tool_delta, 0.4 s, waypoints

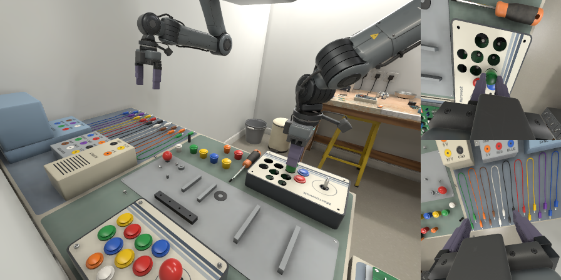R -244 177 779, -10 99 -14, -80 0 60, 94. L 258 311 469, 0 100 0, 61 0 80, 23. Base. Camera 400, 2 48 88, 100 -4 0

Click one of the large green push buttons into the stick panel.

R500500500 L501500526500500499477 B500500500
